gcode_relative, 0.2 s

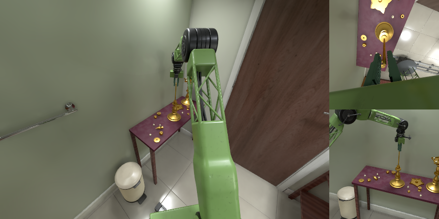R 984 -68 1065, 0 0 -100, -33 -94 0, 17. Base. Head -9 35. Camera 27 182 1504, 81 -12 -58, -15 -99 0

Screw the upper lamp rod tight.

G91 G1 X0.0 Y0.0 Z0.0 A0.0 B0.0 C17.5 S17.4
